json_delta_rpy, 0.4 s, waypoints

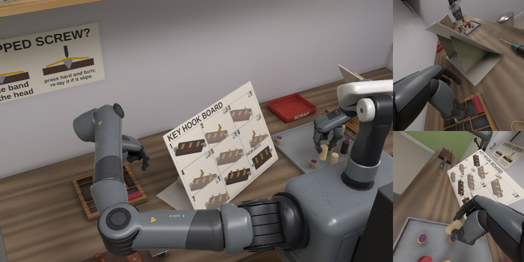R 406 -251 885, -1 0 -100, 35 94 -1, 8, tips 16 29 123, 25 63 125, 6 44 68, -13 40 59. L 561 352 890, 0 1 -100, -18 98 1, 39, tips 17 -8 123, 27 -83 125, 6 -44 74, -13 -40 66. Base. Camera -441 627 1793, 72 -35 -60, -43 -90 1

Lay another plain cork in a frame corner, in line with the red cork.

{"right": {"position": {"x": 38.3, "y": 44.1, "z": 75.0}, "rotation": {"roll": 3.1, "pitch": 7.1, "yaw": -9.4}, "grip": 0.00, "thumb": {"thumb_x": 1.7, "thumb_y": 10.6, "thumb_z": -2.8}, "index": {"index_x": -1.0, "index_y": -10.7, "index_z": -3.2}, "middle": {"middle_x": 0.0, "middle_y": 0.0, "middle_z": -3.7}, "ring": {"ring_x": 0.0, "ring_y": 1.0, "ring_z": -2.3}}, "left": {"position": {"x": 14.6, "y": -19.9, "z": 68.6}, "rotation": {"roll": -5.9, "pitch": 0.3, "yaw": 2.9}, "thumb": {"thumb_x": 0.1, "thumb_y": -0.1, "thumb_z": 0.0}, "index": {"index_x": -0.2, "index_y": -0.3, "index_z": 0.0}, "middle": {"middle_x": 0.0, "middle_y": -0.4, "middle_z": 1.2}, "ring": {"ring_x": -0.1, "ring_y": -0.1, "ring_z": 0.5}}}
